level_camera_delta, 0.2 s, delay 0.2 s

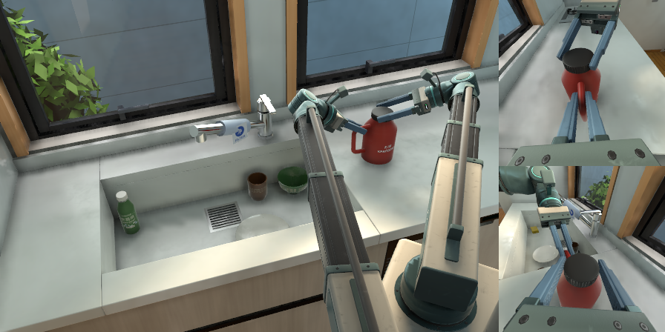R 358 743 1153, -90 41 17, 18 0 98, 63. L 294 782 1127, 77 58 28, 34 0 -94, 14. Camera 1756, -4 63 78, 100 6 0

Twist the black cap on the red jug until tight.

R500500502499535499490 L500501500499500500486
